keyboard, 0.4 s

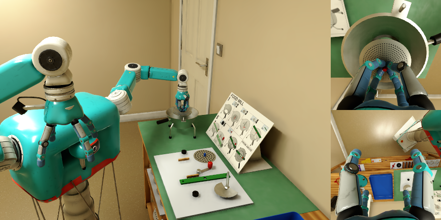R -223 334 516, 0 100 0, 58 0 81, 126, tips 0 -73 123, 72 0 123, 0 72 123, -72 0 123. L 101 671 1451, 0 100 0, -51 0 -86, 6, tips 0 7 123, 10 0 123, 0 -12 123, -9 0 122. Base. Camera 830, 0 42 91, 100 0 0

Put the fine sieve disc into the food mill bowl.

L> f52 i1 l1 x6
